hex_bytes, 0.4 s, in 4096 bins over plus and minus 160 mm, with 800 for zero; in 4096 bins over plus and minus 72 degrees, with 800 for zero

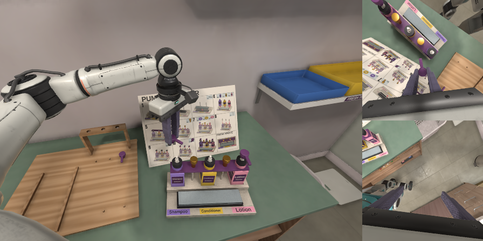R 470 195 -62, 0 100 0, 90 0 -44, 128. L -33 384 395, 0 100 0, -60 0 -80, 26. Base. Head 26 38. Camera 582, 0 62 79, 100 0 0

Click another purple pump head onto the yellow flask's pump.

800800800800800800000B826F476A7FE7F3B20E77800800800800800
